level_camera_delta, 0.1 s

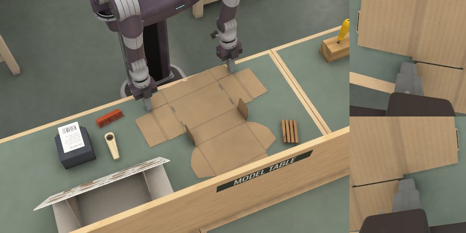R -165 1365 902, 11 97 -23, -89 -1 -46, 0. L 181 1365 1085, 13 97 -23, -89 1 -46, 0. Base. Camera 1380, -4 85 53, 100 4 0

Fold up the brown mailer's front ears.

R504489500501500499500 L496490496499500501500 B500500500
